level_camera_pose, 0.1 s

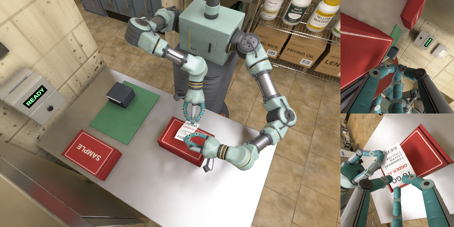R 50 804 406, -8 79 -61, 10 62 78, 24, tips 0 -20 146, 17 10 146, -17 10 147. L 21 817 309, -85 29 44, -52 -48 -70, 0, tips 0 6 147, 6 -5 147, -6 -3 146. Base. Camera 985, -6 88 48, 100 7 0
R513701351492579439510562578024t500500500i500500500m500500500 L505704327415529544448452430000t500500500i500500500m500500500 B500500500

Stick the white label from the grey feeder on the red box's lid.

R512706350492579439510562578024 L505709327t500489494i485511490m513507492
